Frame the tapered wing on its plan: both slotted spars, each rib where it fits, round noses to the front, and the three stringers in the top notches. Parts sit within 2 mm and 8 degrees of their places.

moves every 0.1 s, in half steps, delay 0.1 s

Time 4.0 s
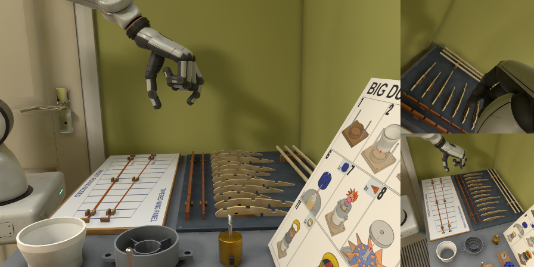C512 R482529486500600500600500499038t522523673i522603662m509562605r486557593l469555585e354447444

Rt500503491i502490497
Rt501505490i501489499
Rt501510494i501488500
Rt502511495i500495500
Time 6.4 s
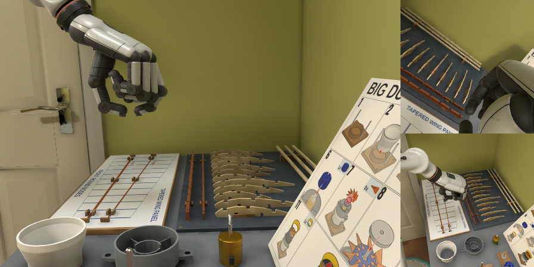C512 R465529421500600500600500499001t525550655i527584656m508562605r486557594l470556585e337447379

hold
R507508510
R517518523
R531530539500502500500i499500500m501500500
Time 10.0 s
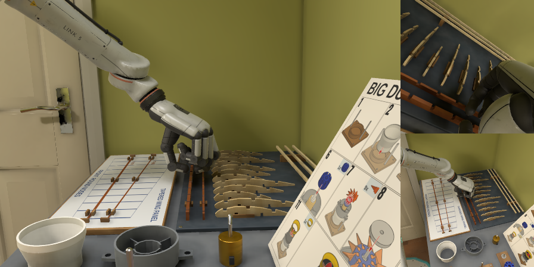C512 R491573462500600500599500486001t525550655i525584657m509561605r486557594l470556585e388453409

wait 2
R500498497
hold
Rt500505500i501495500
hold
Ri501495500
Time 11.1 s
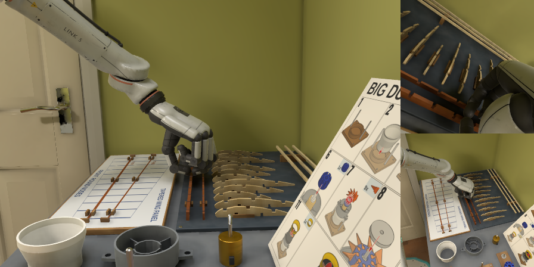C512 R491573462500600500599500486000t524555655i526577658m509561605r486557594l470556585e388453409

R498478499t501503498i501497498m500500497r500500497l500500498
R491464498i501496497m500499495r500500496l501500496
R477454497t500504498r500500496l501501496
R451458498m500500495r500500496l501501496
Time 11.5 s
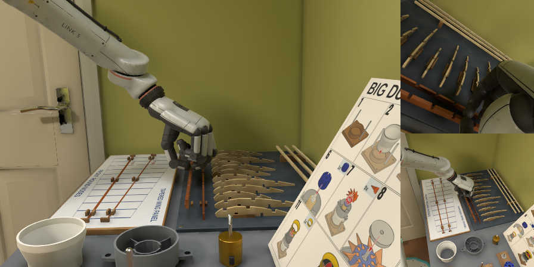C512 R490568462500600500599500486000t525555655i527576657m509561601r486557591l470556582e384451407

R420476500502500501500m500500495r500500496l501501496
R400490499r500501496
R393496499502500501500m500500496r500501496l500501497
R393500499
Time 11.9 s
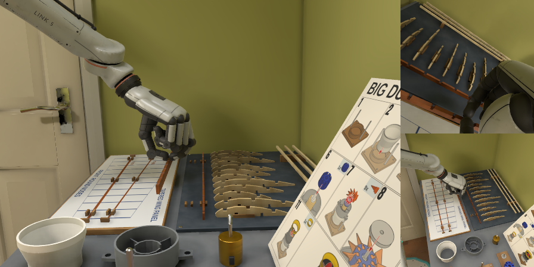C512 R472563462501600501599499486000t525555655i527577657m509561596r486557586l470557577e370447399

R394500500500500503500m500501497r499501497l500501497
R402502501
R418504498m500502498r499502498
R444512498
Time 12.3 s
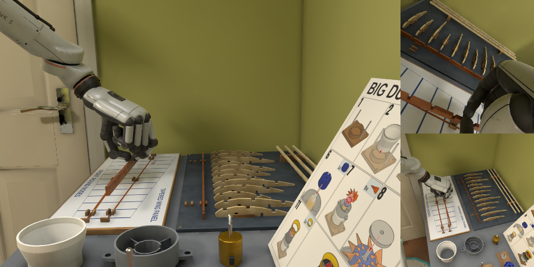C512 R450563462502600502599499486000t525555655i526577657m509562593r486558582l470558574e361445391

R468518499
R486516499
hold
hold
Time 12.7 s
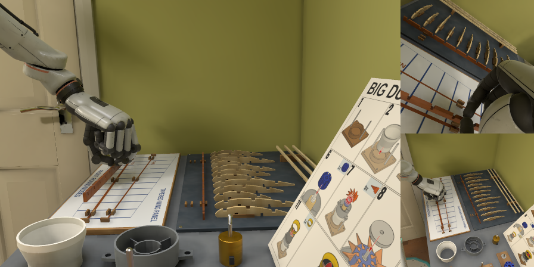C512 R444566462500600502599500486000t525555655i526577657m509563592r486559582l469558574e360445391

R500500497502500501500
hold
hold
R498500499503500502500
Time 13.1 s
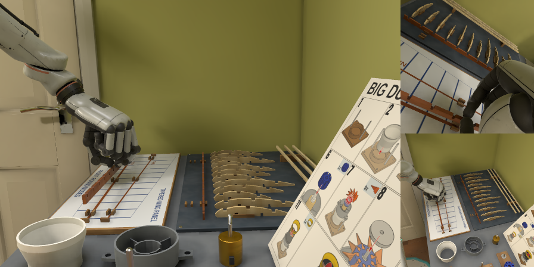C512 R444566462500600502599501486000t525555655i526577657m509563592r486559582l469558574e360445391

R500504497510500507500
R501508496510500507500
R501508496
R498508499
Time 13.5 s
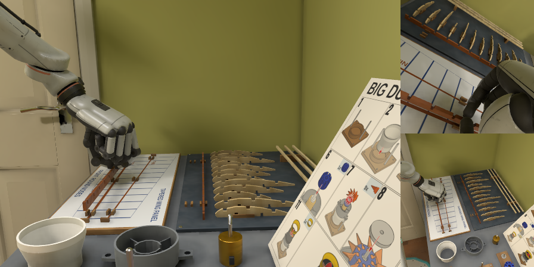C512 R444568462496600507599505486000t525555655i526577657m509563592r486559582l469558574e360445390

R498508499
R498510499
R500510497
R500510497
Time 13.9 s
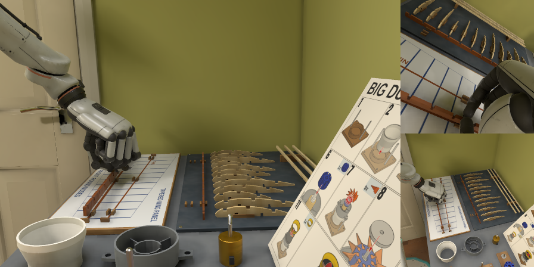C512 R444570462496600507599505486000t525555655i526577657m509563592r486559582l469558574e361445391

R500510497
R498506499
hold
hold
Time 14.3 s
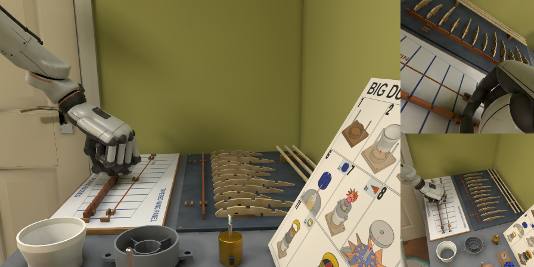C512 R444572462496600507599505486000t525555655i527577657m509563592r486559582l469558574e361445392

hold
Rt500502499i500498499
Rt500500499i500499500
R501496498t500499500i500501500
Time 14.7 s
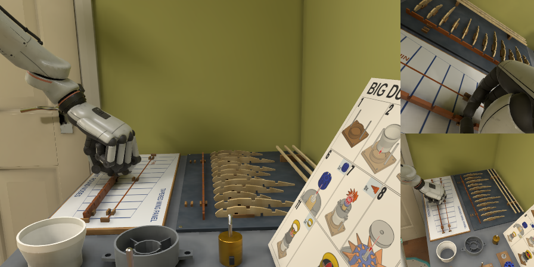C512 R444572462496600507599505486000t524555655i526576657m509563592r486559582l469558574e361445392

R501494498t500498500i500502500
R501486498t500497500i500503500
R504478498t500495500i499506500m500498505r500500504l500498505
R520474497m500497506r500499505
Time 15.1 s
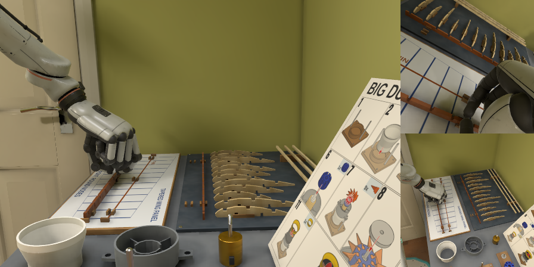C512 R444569463496600507599505486000t524552655i526580657m509563593r486559583l469558575e361445391

R540478497t500498500m500499510
R565486497498500499500r500500503l501500502
R585492497497500498500m499502505r500500503l501500502
R594496498495500496500m499500503l501500502
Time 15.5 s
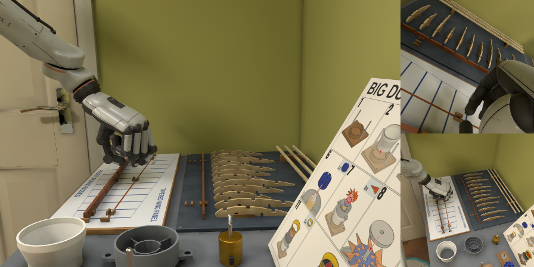C512 R458566462496600506599505486002t524550655i525584657m509562602r486559588l469556580e366445395

R598498499495500496500m500500503r500500503l500500502
R597498498496502495500r500500503l500500502
R600498498496502495500r500500503l500500502
R598498496496500495500r500499502l501500502
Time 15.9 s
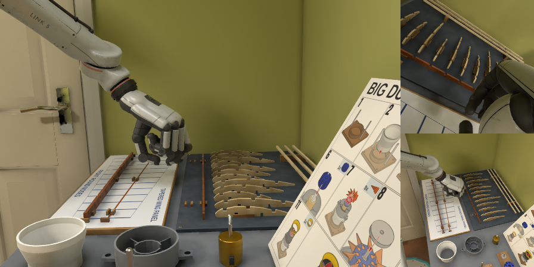C512 R479566462497600503599503486002t524550655i526584657m509561605r486558592l469556583e378449404

R595500497496500495500r500499502
R578504496498500493500l501499501
R560510498
R532516497
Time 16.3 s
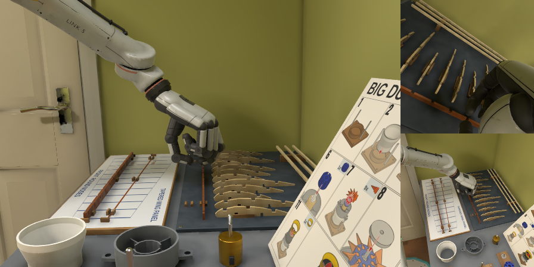C512 R497568462498600500599502486002t524550655i525584657m509561605r486557593l470555584e390454409

R514520498
R501512498
hold
hold
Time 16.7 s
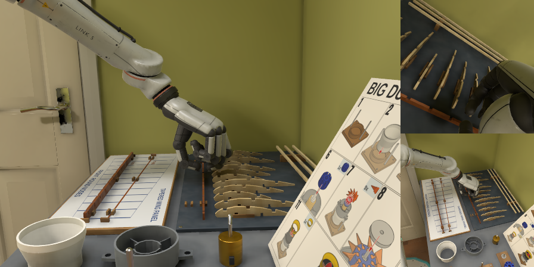C512 R499570462500600500599500486002t524550655i525584657m509561605r486557594l470555584e391455410

R498498499500500500500
hold
hold
hold
R498502499
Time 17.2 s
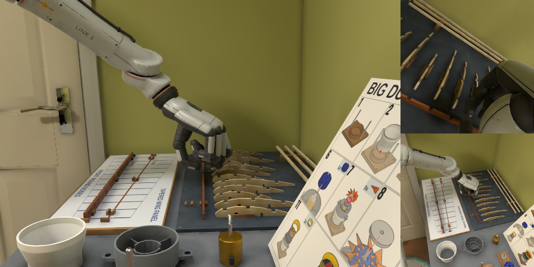C512 R499571462500600500599500486002t524550655i525584657m509561605r486557594l470555584e392455410

R498508499
R498510499
R500510497
R498508496
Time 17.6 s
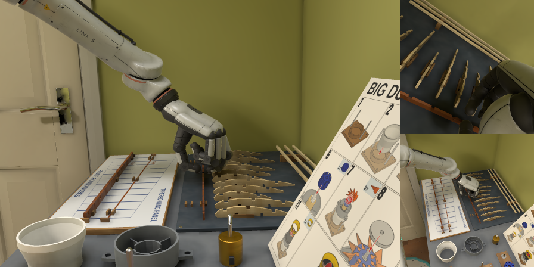C512 R499573462500600500599501486002t524550655i525584657m509561605r486557594l470555584e393456411

R498508496
R498504499
R498500499
hold
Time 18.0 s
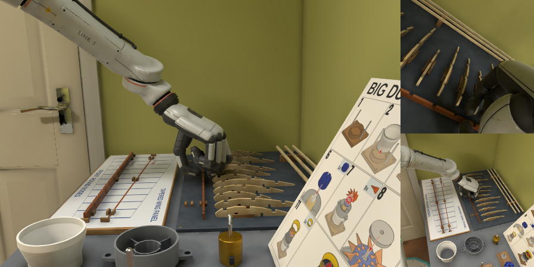C512 R499574462500600500599500486002t524550655i525584657m509561605r486557594l470555584e393456411

hold
Rt500505500i500495500
hold
Ri501495500
Rt500504500i501494500
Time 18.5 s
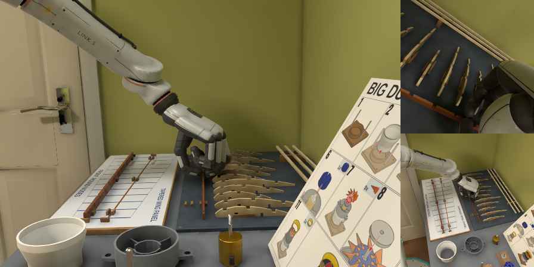C512 R499574462500600500599500486000t524554655i526579657m509561605r486557594l470555584e393456411

Ri501494500
Rt500504500
Rt500500499i500499499
Rt500502498i500497497m500500498r500500498l500500499
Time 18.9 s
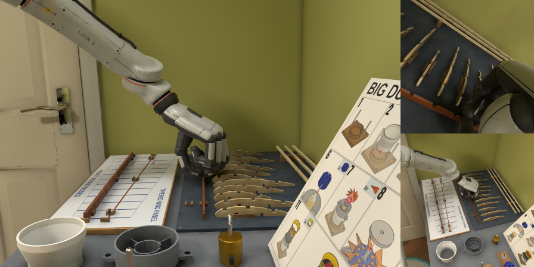C512 R499574462500600500599500486000t524556655i527576658m509561605r486557594l470555584e393456411

R500492497t501503498i501496497m500499495r500500496l501500496
R500480497r500500496
R494462498m500500495r500500496l501501496
R487450498m500500495r500500496l501501496
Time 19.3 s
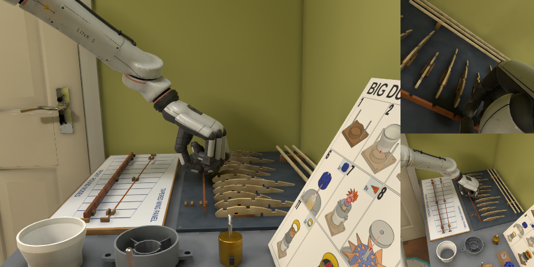C512 R499570462500600500599500486000t525556655i527575657m509561600r486557589l470556580e391455410

R463452499500502500500i500496498r500501496
R428470498500504500500m500500496r500501496l500501497
R406486499503504500500
R397496500502504501500m500501497r499501497l500501498
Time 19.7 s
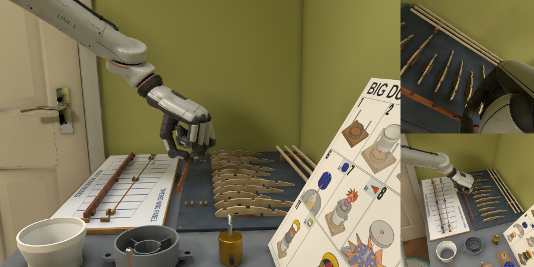C512 R485563462501600502599499484000t524556655i526575657m509561595r486558584l470557576e380450405

R397500500500504503500
R397502500500504503500m500502498r500502498l500501498
R408506498500504503500
R426512499
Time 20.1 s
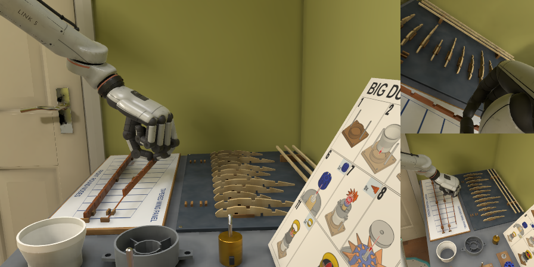C512 R464563462502600502598499480000t524556655i526575657m510563592r486560582l469558574e368446398

R448518499
R474522498
R491520498500500503500
hold
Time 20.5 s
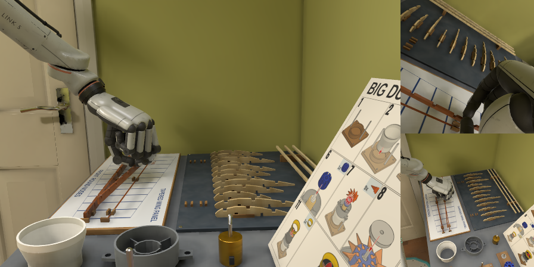C512 R457568462501600502598500480000t524556655i526575657m510563592r486560582l469558574e367446398

hold
hold
R500502497502496504500
R501506498506492512500
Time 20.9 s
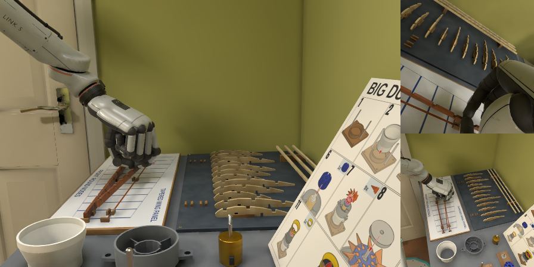C512 R457568462499600503598501481000t524556655i526575657m510563592r486560582l469558574e367446398

R501508498506490512500
R501506498504494505500
R500506497
R500508497
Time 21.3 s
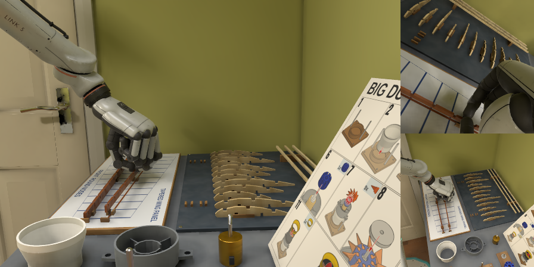C512 R457570463493600505599507486000t524556655i526575657m510563592r486560582l469558574e368446398

R500508497
R498508499
R498508499
R500508497
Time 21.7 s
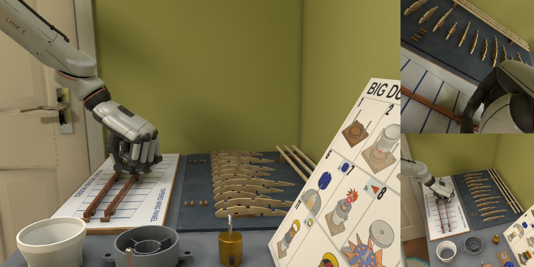C512 R457572463493600505599507486000t524556655i526575657m510563592r486560582l469558574e369446398

R500506497
hold
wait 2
Rt500502499i500498499
Rt501500500i500499500
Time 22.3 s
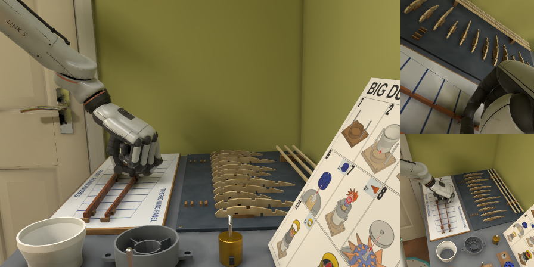C512 R457573463493600505599507486000t524556655i526575657m510563592r486560582l469558574e369446399

Rt500499500i500501500
Rt500498500i500502500
Rt500495500i499506500m500500503r500499503l500499502
Rt500494500i499508500m499501505r500500505
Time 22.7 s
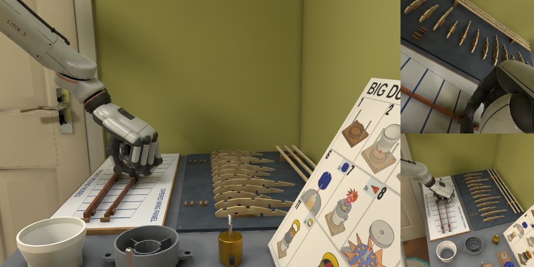C512 R457573463493600505599507486000t524554655i526577657m510563592r486560582l469558574e369446399

Rt500496500m499499509r500499506l501498508
Rr499500505
Rm500500503l500500504
Rm500500503r500500503l500500503
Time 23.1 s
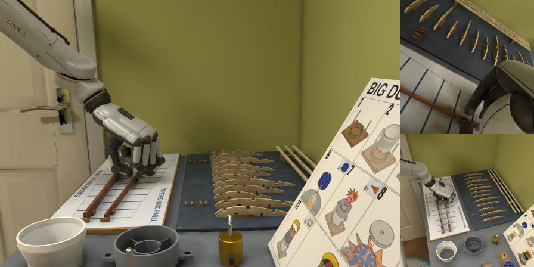C512 R457573463493600505599507486003t524549655i525584657m509562601r486559589l470556581e369446399

R500496497m500500503r500500503
R500488497m500499505
R498476499i500499499m500500503r500499502l501499501
R498466499
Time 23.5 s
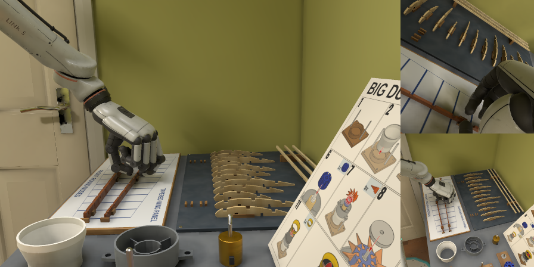C512 R457571463494600505599507485002t524549655i525584657m509562605r486559592l469556584e368446398

R498460499r500499501
R500456497r500499501
R500464497
hold
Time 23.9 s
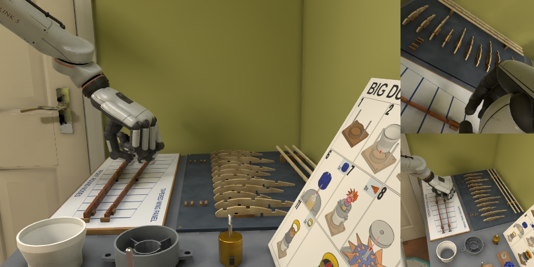C512 R457562462494600505599507486002t524549655i526584657m509562605r486557594l470555584e364445394

hold
R500500500
hold
Rt500499501i499502503
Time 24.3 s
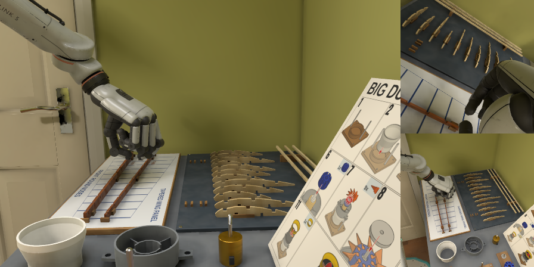C512 R457562463493600505599507486002t524549655i526584657m509562605r486557594l470555584e365445394

Rt500489511i497515514
R500498497t499467522i495539522
Rt498449520i495554516
Rt500453509i499545504
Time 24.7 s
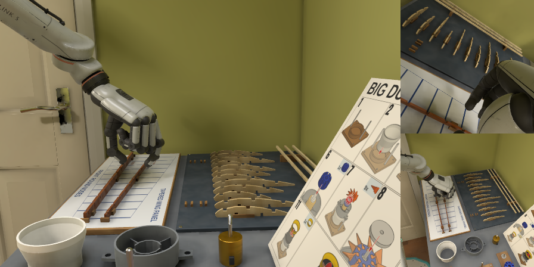C512 R457562463493600505599507486055t523517677i520624680m509562605r486557594l470555584e364445394

Rt499469499
Rt499485497i502508498
Rt498493498
hold
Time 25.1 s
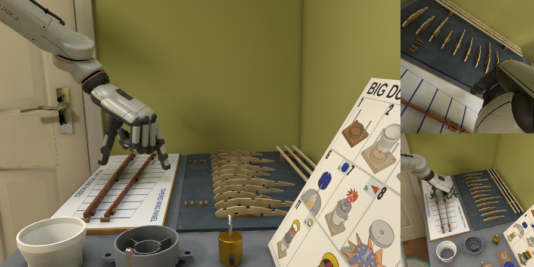C512 R457562463493600505599507486098t522486676i521647677m509562605r486557594l470555584e364445394

hold
hold
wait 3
R514492495t500510501i500494501
R531486496500498500500t500516501i500489501
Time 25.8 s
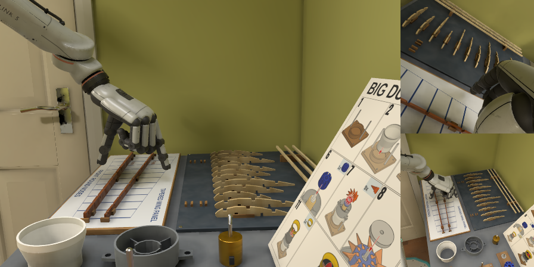C512 R457562462493600505599507486098t522485675i522647677m509562605r486557594l470555584e365445394

R546488495501486498500t500515501i500488501
R552494494502474497500t500513500i500492499
R552494494504466495500t500513500i500491499
R549496495504464495500t500514500i500489500
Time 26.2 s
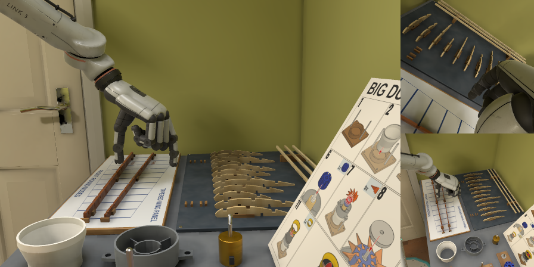C512 R467560462494600505600507500071t522504677i522632678m509562605r486557594l470555584e368446395

R543498493504464495500t500513500i500488500
R540496493505464494500t500511500i500488500
R536496495505468494500t500510500i500489500
R531498496504472495500t500509500i500488500
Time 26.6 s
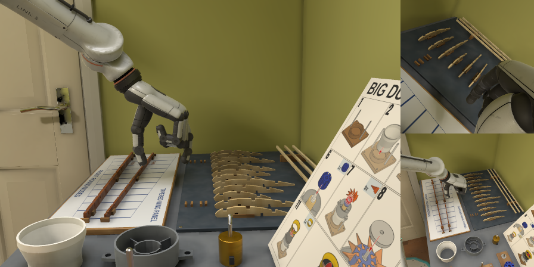C512 R477560461495600505596504527048t522520677i522616678m509562605r486557594l470555584e373447396

R528498496504474495500t500508500i500488500
R526498495504472495500t500509500i500488500
R526496495504472495500t500509500i500488500
R526498495504472495500t500510500i500488500
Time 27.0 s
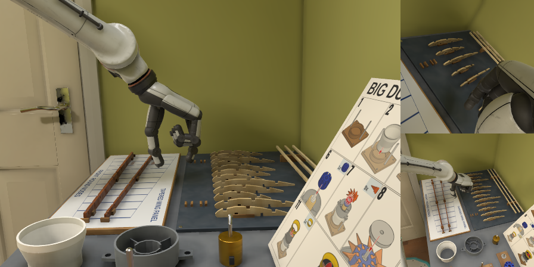C512 R484560461496600505588501547030t522531677i522602678m509562605r486557594l470555584e378448396

R529498495504472495500t500510500i500487500
R531498496502470497500t500510500i500494500
R532498497504466495500t500503500i500495500
R535498497505464496500t500503500
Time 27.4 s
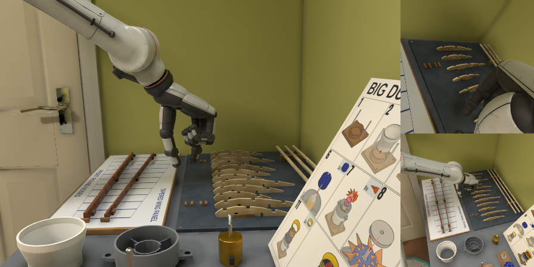C512 R490560460498600506575498566011t522543677i522589678m509562605r486557594l470555584e386450397

R536496495505464496500t500501499i500496499
R536498495505464496500t500507498i501492497m500500497r500500497l500501498
R536498495505464496500t500502500i499500500m499500500r500499500l500501500
R539500495504464495500t500503500i500498500m500500499r500500499
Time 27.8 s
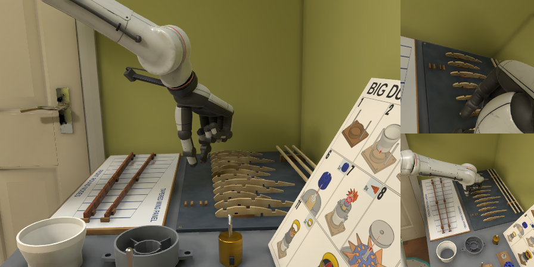C512 R499560460499600508553494584004t522547675i523583677m509562604r486557592l470555583e398455398

R539498495502466497500t500506499i501494499m500500497r500501497l501500498
R542500494504466498500t500499500i500502500m500500501r500500501l501500501
R548500493505464496500t499497501i499505501r500500502
R550504493502468497500
